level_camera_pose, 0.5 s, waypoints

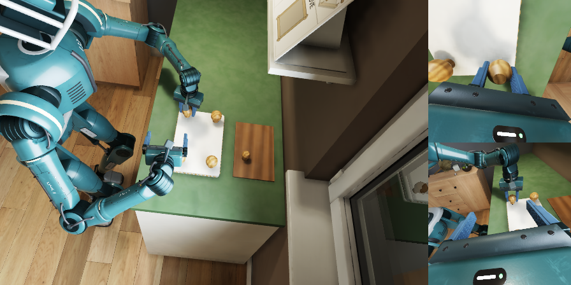R -56 928 578, 2 32 95, 100 -2 -2, 110. L 8 1105 819, 0 100 -1, -94 0 33, 44. Base. Camera 1165, 9 85 52, 99 -11 0
R486732394502532595600498498110 L502776455500600499406500533044 B500500500

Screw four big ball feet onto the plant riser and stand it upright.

L502778454500600499406500534034
